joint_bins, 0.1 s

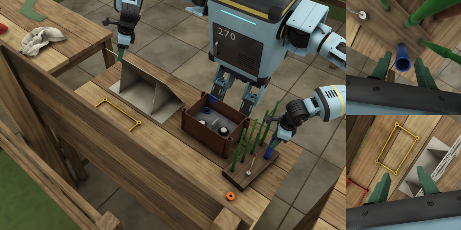R joints 124 56 -105 105 -96 91 -87, 495 -351 394, 21 -23 -95, -71 -70 1, 53. L joints 80 85 -95 127 76 -61 -26, 307 366 172, 5 -15 -99, -94 -35 1, 47. Torso joints 496. Base. Camera 1146 498 1195, -50 -42 -76, -64 77 0

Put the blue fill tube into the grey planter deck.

128 128 128 128 128 128 128 122 128 128 128 127 129 128 127 52 128 128 128 128
